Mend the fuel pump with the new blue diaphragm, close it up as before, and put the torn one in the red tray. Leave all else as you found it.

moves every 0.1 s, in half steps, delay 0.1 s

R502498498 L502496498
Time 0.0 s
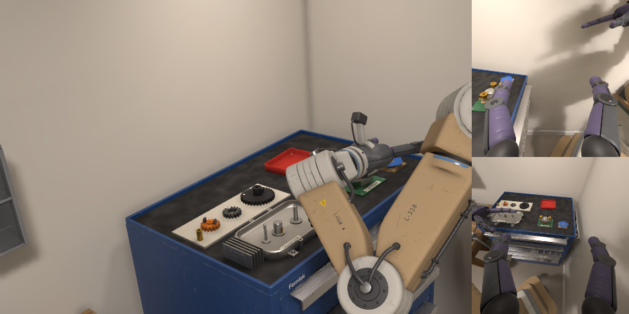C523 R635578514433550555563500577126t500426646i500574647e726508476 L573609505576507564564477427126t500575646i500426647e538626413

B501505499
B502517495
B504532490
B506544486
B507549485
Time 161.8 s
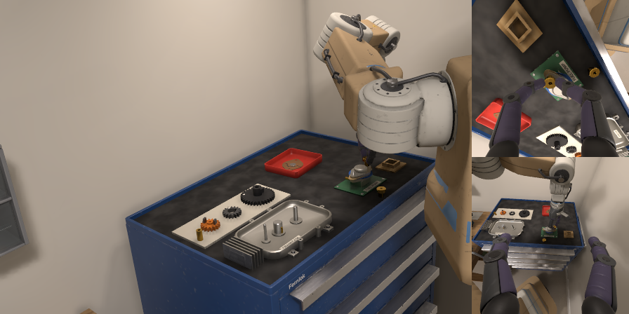C523 R611578519437550559568500573126t500426646i500574647e698508474 L569643567500600499510499400014t500515645i500485646e548559519

L500496494500614500500
L500498496500618500500e512494501
L500498496500618500500e508498500
L500496496500620500500e508506502
L502496496500620500500
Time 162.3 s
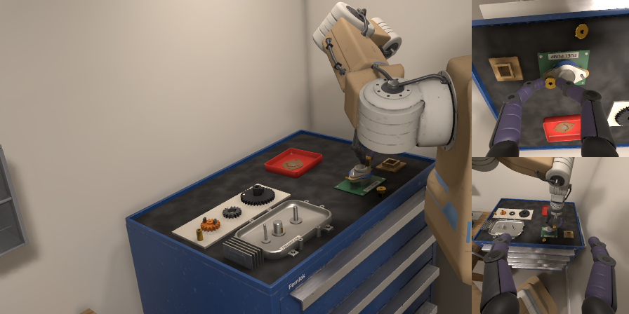C523 R611578519437550559568500573126t500426646i500574647e698508474 L569643567500600500421500438014t500516646i500485646e548555518

L502496496500620500500e510506502
L502496496500618500500
L502496496500620500500e506502500
L502496496502618500500e504506502
L502498496500618500500
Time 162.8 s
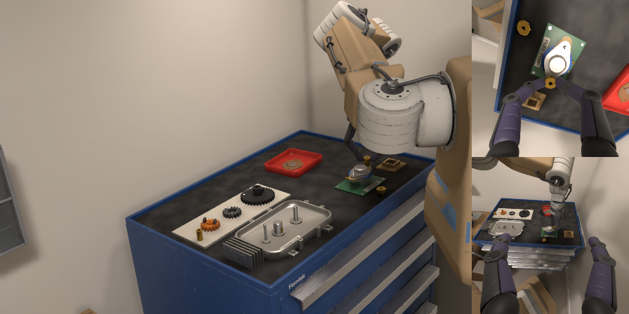C523 R611578519437550559568500573126t500426646i500574647e698508474 L569643567500600500409500542014t500516646i500485646e548555518

L502496496500620500500e508506502
L502496496500618500500
L502498496500620500500e504508502
L502496494502618500500e502506502
L502496494500618500500e504508502
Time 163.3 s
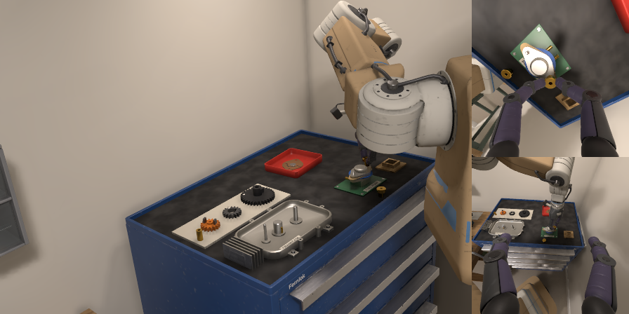C523 R611578519437550559568500573126t500426646i500574647e698507474 L569643567500600500495500600014t500516646i500485646e548555518

L502496494500620500500
L502496494500620500500e506506502
L502496494500618500500
L502498494500618500500e506506502
L502496494500620500500e506506502
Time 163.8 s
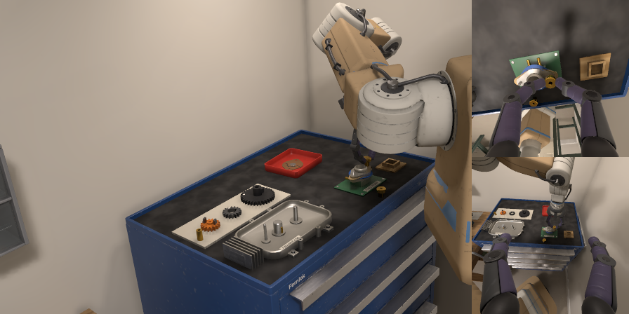C523 R611578519437550559568500573126t500426646i500574647e698507474 L569643567500600500585500552014t500516646i500485646e548555518

L502496494500620500500
L502496494500612500500
L502496494500572500500
hold
hold
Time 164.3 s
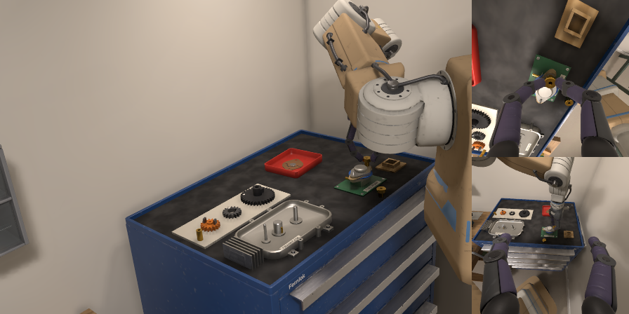C523 R611578519437550559568500573126t500426646i500574647e698507474 L569643567500600500592500461014t500515646i500485646e548553518

L500496494500500500500
hold
Lt500487494i500520491
Lt500495499i500507498
L502496496500494500500t500501500i500499500
L500496496500478500500t500503500i500497500e504516504
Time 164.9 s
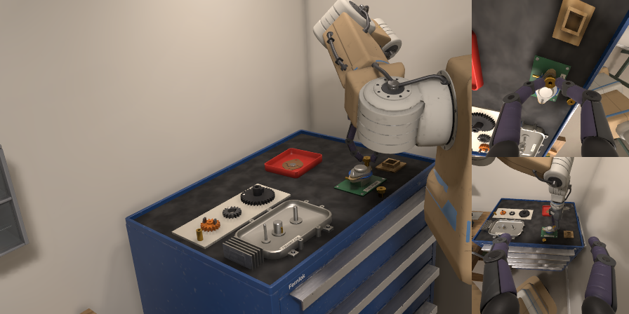C523 R611578519437550559568500573126t500426646i500574647e698507474 L569643567500600500591500459015t500516646i500484647e548553518

L500496496500458500500t500505500i500496500
L500498496500426500500t500506500i500495499
L500496496500396500500t500504500
L500496496500382500500i500498500
L500496496500384500500
